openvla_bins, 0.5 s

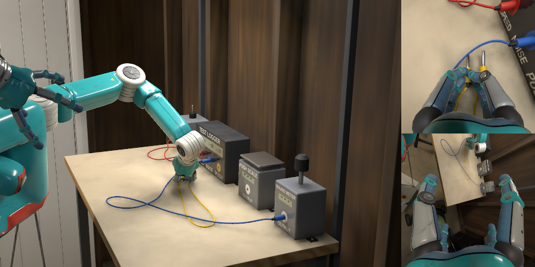R -294 -45 1030, 47 42 78, 87 -5 -49, 126, tips 0 -73 123, 72 0 123, 0 72 123, -72 0 123. L -60 138 1769, -14 49 86, 60 -66 46, 5, tips 0 3 122, 7 0 124, 0 -15 121, -14 0 121. Base. Camera 632, 0 -96 -27

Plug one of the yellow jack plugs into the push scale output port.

128 128 128 128 128 128 255 128 128 128 128 128 128 128 128 128 128 128 128 128 128 128 128 128 128 0 128 125 125 123 128 124 128 132 125 133 128 125 128 128 128
